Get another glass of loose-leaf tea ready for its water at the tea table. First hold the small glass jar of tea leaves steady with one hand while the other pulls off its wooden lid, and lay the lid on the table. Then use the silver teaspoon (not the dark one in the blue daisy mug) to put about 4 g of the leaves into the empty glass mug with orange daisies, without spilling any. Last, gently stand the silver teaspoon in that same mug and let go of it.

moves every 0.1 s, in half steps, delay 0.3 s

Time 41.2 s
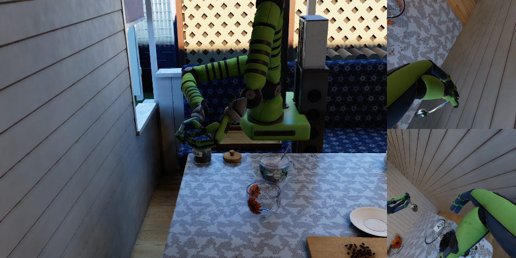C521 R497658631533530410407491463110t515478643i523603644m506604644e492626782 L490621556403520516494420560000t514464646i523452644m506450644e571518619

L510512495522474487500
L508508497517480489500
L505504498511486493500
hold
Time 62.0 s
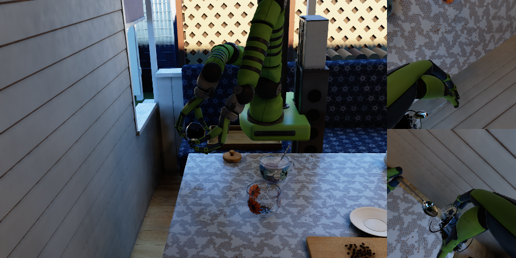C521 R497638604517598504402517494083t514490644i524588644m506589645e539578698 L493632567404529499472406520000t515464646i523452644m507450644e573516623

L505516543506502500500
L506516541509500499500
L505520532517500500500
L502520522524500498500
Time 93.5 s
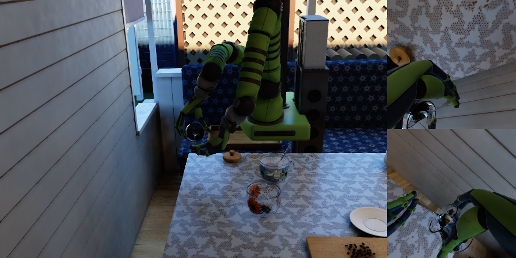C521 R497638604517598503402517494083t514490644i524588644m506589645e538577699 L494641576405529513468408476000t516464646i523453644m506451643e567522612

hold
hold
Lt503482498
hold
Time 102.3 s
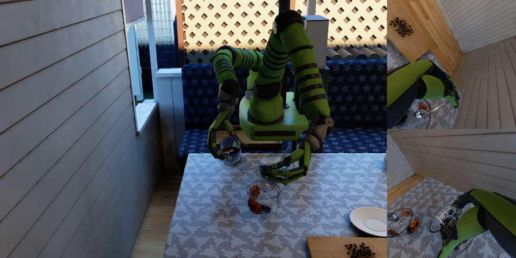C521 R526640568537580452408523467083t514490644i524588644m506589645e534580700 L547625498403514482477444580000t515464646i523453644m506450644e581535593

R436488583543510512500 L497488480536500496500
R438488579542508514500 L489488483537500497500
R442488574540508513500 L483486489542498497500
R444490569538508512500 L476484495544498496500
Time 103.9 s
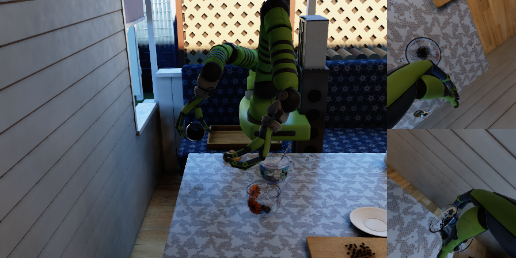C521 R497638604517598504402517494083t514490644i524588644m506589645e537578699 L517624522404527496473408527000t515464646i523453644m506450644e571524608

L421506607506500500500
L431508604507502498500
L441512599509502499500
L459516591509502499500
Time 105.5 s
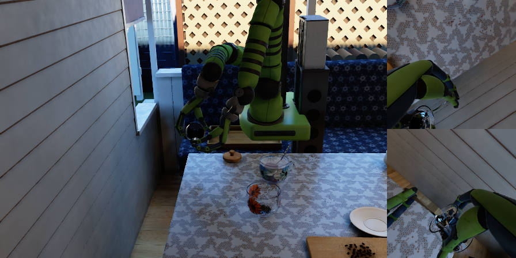C521 R497638604517598504402517494083t514490644i524588644m506589645e537578699 L494636576404529501472405512000t515464646i523453644m506450644e572516624

L502526505542502497500
L502522505541502499500
L503518508539500498500
L503514510536500496500e493524457
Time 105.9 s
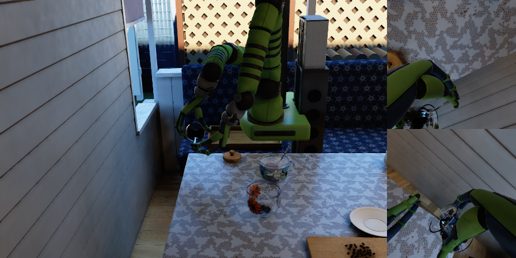C521 R497638604517598504402517494083t514490644i524588644m506589645e537578699 L494641578405529507470405491000t515464646i523453644m506450644e569519617

L502508507531500497500
L502500501520500499500
L500492494
L499484487496500500500
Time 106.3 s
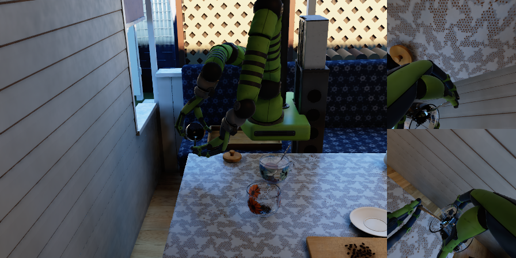C521 R497638604517598504402517494083t514490644i524588644m506589645e537578699 L494644580405529514468410469000t514464646i523453644m506450644e567523610

L499480480487500501500
L500480483485500501500
L501484487489500502500
L500490494493500502500
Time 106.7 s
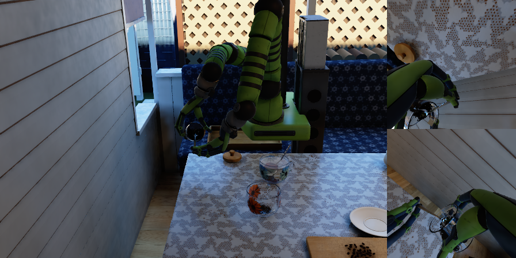C521 R497638604517598504402517494083t514490644i524588644m506589645e537578699 L494643578405529514468411469000t514464646i523453644m506450644e567523610

hold
hold
hold
hold
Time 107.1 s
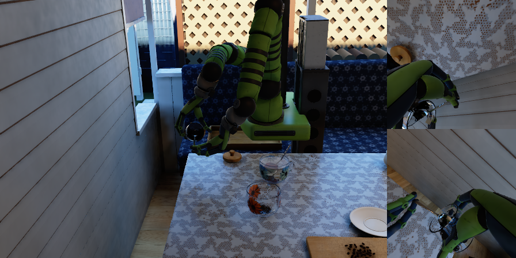C521 R497638604517598504402517494083t514490644i524588644m506589645e537578699 L494641575405529513469409474000t514464646i523453644m506450644e568522611

hold
hold
hold
hold
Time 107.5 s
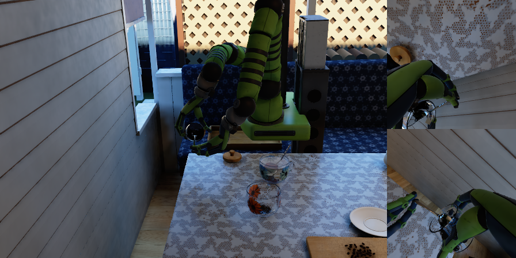C521 R497638604517598504402517494083t514490644i524588644m506589645e537578699 L494641576405529513469409474000t514464646i523453644m506450644e568522611

hold
hold
hold
hold
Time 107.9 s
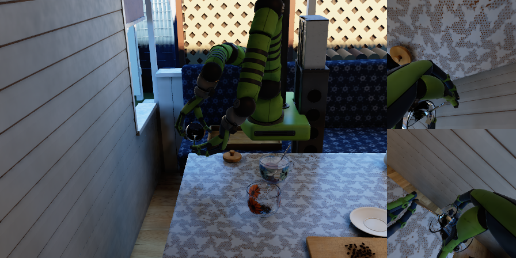C521 R497638604517598504402517494083t514490644i524588644m506589645e537578699 L494641576405529513469409474000t514464646i523453644m506450644e568522611

hold
hold
hold
hold
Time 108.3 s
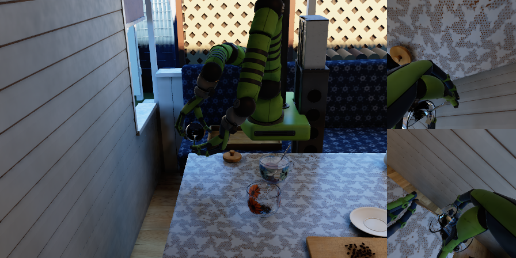C521 R497638604517598504402517494083t514490644i524588644m506589645e537578699 L494641576405529513469409474000t514464646i523453644m506450644e568522611

hold
hold
hold
hold
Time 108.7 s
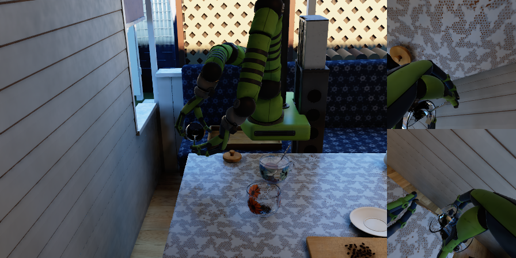C521 R497638604517598504402517494083t514490644i524588644m506589645e537578699 L494641576405529513469409474000t514464646i523453644m506450644e568522611

hold
hold
hold
hold
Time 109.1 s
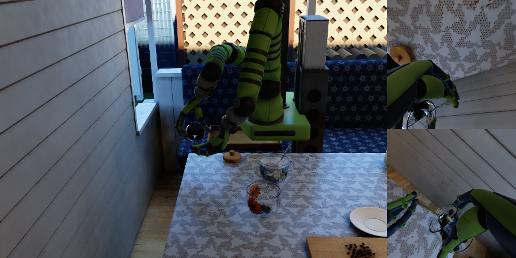C521 R497638604517598504402517494083t514490644i524588644m506589645e537578699 L494641576405529513469409474000t514464646i523453644m506450644e568522611

hold
hold
hold
hold
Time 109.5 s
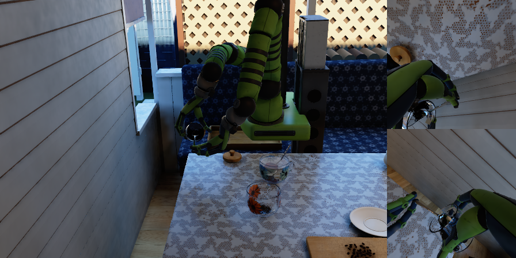C521 R497638604517598504402517494083t514490644i524588644m506589645e537578699 L494641576405529513469409474000t514464646i523453644m506450644e568522611

hold
hold
hold
hold
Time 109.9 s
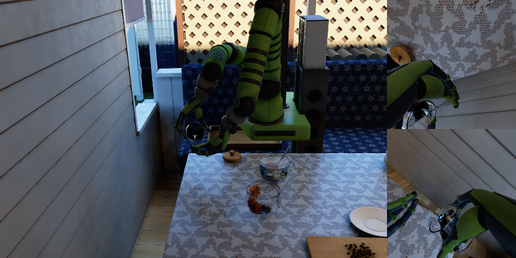C521 R497638604517598504402517494083t514490644i524588644m506589645e537578699 L494641576405529513469409474000t514464646i523453644m506450644e568522611

hold
hold
R504498501498500499500 L504496500
R506498500496500500500 L506496496503500499500
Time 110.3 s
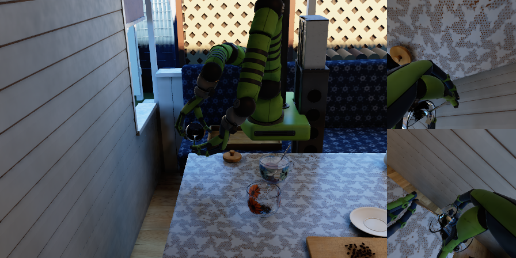C521 R497638604517598504402517494083t514490644i524588644m506589645e537578699 L494641576405529513469409474000t514464646i523453644m506450644e568522611

R508498497492498499500 L509496493503502497500
R512500492487498499500 L513496488506502496500
R515500489484498498500 L515494482506502496500
R521500484480498497500 L519494477507502498500
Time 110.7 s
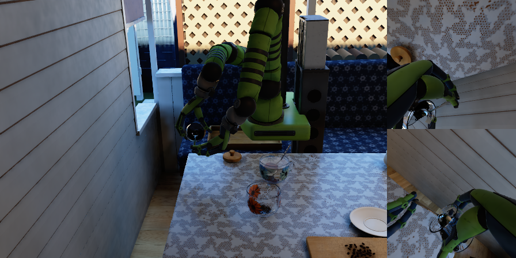C521 R498638604517598501402517493083t514490644i524588644m506589645e536577700 L494641575405529514468409473000t514464646i523453644m506450644e568522611

R526502478476498495500 L527492469
R533504470472496494500 L534492462503500499500t505482498i498512494
R540504462468496494500 L539492453
R543506459466494494500e487486518 L544492446
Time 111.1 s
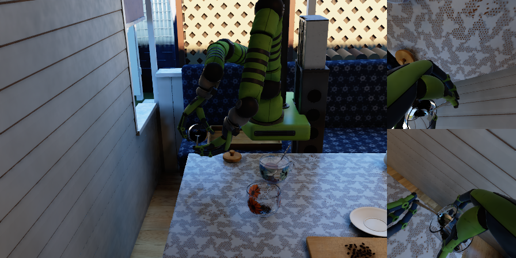C521 R501639600519598490402518490083t514490644i524588644m506589645e532573704 L497640571406531516466411470000t514464646i523453644m506450644e568524609

R545506455465494491500 L547492445
R544504452467492492500 L547490443
R544504451469492492500 L547490445
R545504449471492493500 L545490444
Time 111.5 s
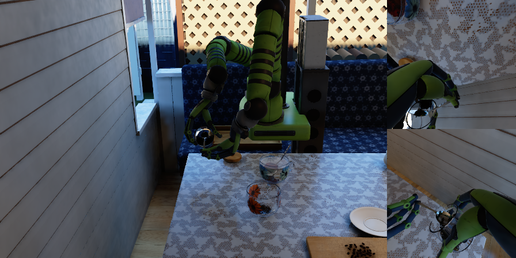C521 R508640591524593472403519483083t514490644i524588644m506589645e530571708 L505639561406531516465411469000t515464646i524453644m506450644e568525606

R545506449472492494500 L545490444
R545504449472492494500 L545492442
R545504449472492494500 L545492444
R545504449474490495500 L547492443
